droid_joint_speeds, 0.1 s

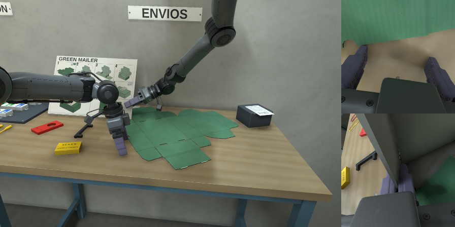R joints 41 30 -87 56 -15 37 66, 492 -82 65, 17 88 -44, 77 -40 -51, 7. L joints -3 14 -46 92 -47 -66 -10, 220 -7 15, -5 -20 -98, -97 24 0, 94. Torso joints 688. Base. Camera -491 109 435, 85 -36 -38, -38 -92 3

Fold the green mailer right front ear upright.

[0.00, 0.00, 0.00, 0.00, 0.00, 0.00, 0.00, 1.00, 0.00, 0.00, 0.00, 0.00, 0.00, 0.00, 0.00, 0.00, 0.000, 0.000, 0.000, 0.00]
